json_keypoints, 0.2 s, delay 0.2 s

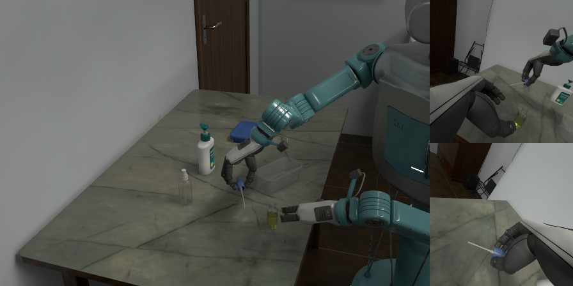R 654 -108 142, 2 4 -100, 92 -39 1, 18, tips 14 29 124, 22 62 126, 4 64 125. L 566 50 124, -11 -84 -53, -99 13 0, 50, tips 15 -15 124, 21 -79 125, 4 -80 125. Camera 1168 910 866, -35 -81 -46, -91 42 -4
{"right": {"points": [651.1, -112.6, 261.8, 636.3, -100.7, 141.7, 671.8, -115.6, 142.0], "thumb": [14.5, 29.2, 124.1], "index": [21.9, 61.7, 126.1], "middle": [3.8, 63.6, 125.0]}, "left": {"points": [579.8, 150.5, 187.4, 531.8, 54.0, 124.2, 600.8, 45.0, 124.0], "thumb": [14.8, -14.6, 123.8], "index": [21.1, -78.8, 125.2], "middle": [4.2, -79.6, 124.8]}}

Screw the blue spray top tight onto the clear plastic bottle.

{"right": {"points": [647.9, -71.4, 269.6, 633.7, -87.0, 150.8, 657.3, -90.7, 150.9], "thumb": [17.3, 41.2, 121.1], "index": [20.2, 52.5, 123.3], "middle": [4.1, 61.2, 124.3]}, "left": {"points": [621.9, 119.5, 111.7, 558.7, 20.3, 69.3, 626.2, 1.9, 69.4], "thumb": [14.8, -14.3, 123.8], "index": [21.0, -79.0, 125.2], "middle": [4.2, -79.8, 124.9]}}
